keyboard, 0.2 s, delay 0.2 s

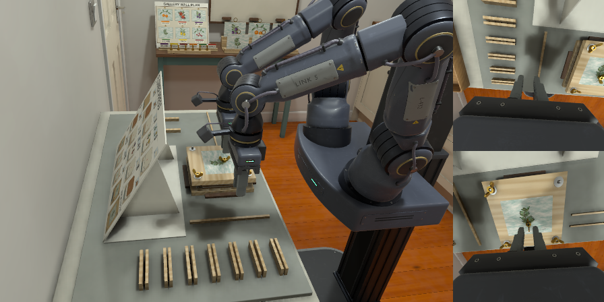R 33 540 882, 0 100 0, -16 0 99, 18. L 63 497 644, 0 100 0, -18 0 98, 21. Base. Camera 656, 4 53 85, 100 -7 0

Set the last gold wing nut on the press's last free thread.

R> a1 f9
